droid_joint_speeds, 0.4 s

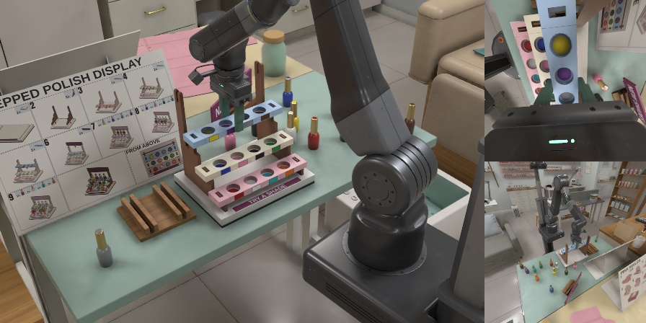R joints -7 35 92 0 53 104, 530 -9 170, 0 0 -100, 99 -12 0, 48. Torso joints 539. Base. Camera -408 765 921, 62 -53 -58, -67 -74 -3

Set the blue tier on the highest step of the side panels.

[0.00, 0.04, -0.03, 0.00, -0.01, 0.00, 0.65, 0.000, 0.000, 0.000, 0.000]
